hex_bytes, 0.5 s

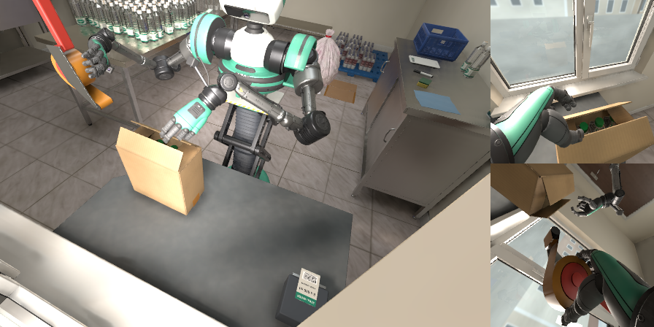R -493 351 709, -44 -1 -90, 90 0 -44, 96, tips 2 -13 121, 21 108 121, 4 106 123, -14 101 120, -30 90 108. L -184 452 557, -55 82 16, 38 8 92, 47, tips 15 -16 125, 24 -77 125, 7 -77 125, -10 -40 66, -21 -39 60. Base. Camera 792, 6 72 70, 100 -8 0

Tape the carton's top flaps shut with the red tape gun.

9048087EC8008008000F2800800800800800800800800800800800800800800800800800800800800800839800800800800800800800800800800800800800800800800800800
